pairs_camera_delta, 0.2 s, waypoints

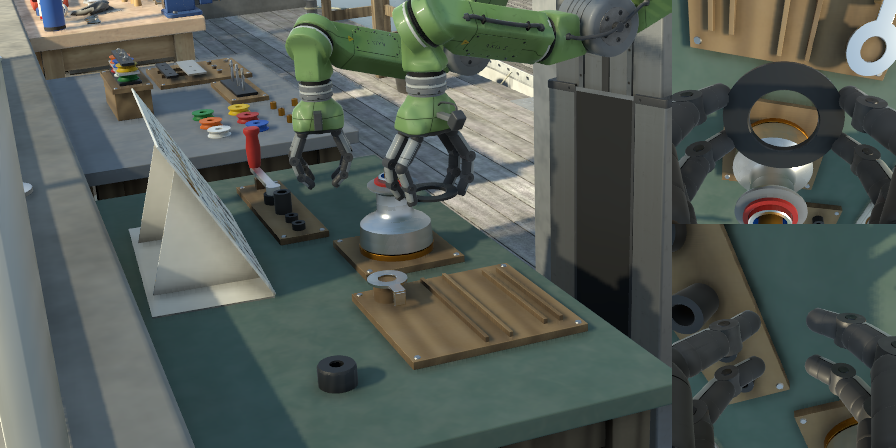R -24 -84 2016, 7 94 34, 100 -7 0, 30, tips 18 -23 146, 18 23 146, -18 23 146, -18 -22 146. L 143 -53 1674, 6 94 34, -89 21 -41, 69, tips 19 42 147, 18 -43 147, -18 -43 147, -18 43 147. Base. Camera 686, -7 -94 -34

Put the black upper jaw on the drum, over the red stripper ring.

R: position x=+0 y=+0 z=+0 rotation rx=-0.1 ry=+0.0 rz=+0.0 grip=+1 thumb thumb_x=+0 thumb_y=+0 thumb_z=+0 index index_x=+0 index_y=+1 index_z=+0 middle middle_x=+0 middle_y=+0 middle_z=+0 ring ring_x=+0 ring_y=+0 ring_z=+0 | L: position x=-21 y=-53 z=+25 rotation rx=+0.2 ry=-3.7 rz=-1.6 grip=-15 thumb thumb_x=+0 thumb_y=-11 thumb_z=-1 index index_x=+0 index_y=+17 index_z=-2 middle middle_x=+0 middle_y=+18 middle_z=-2 ring ring_x=+0 ring_y=-19 ring_z=-2 | base forward=+0 left=+0 turn_left=+0.0
